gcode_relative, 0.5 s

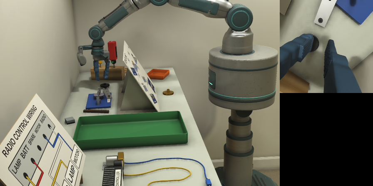R 759 -82 69, 4 2 -100, 94 34 5, 27. Base. Camera 548 1839 657, 0 -94 -34, -100 2 -5

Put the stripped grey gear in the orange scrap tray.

G91 G1 X4.0 Y100.3 Z32.5 A0.1 B-0.7 C-10.6 S27.1
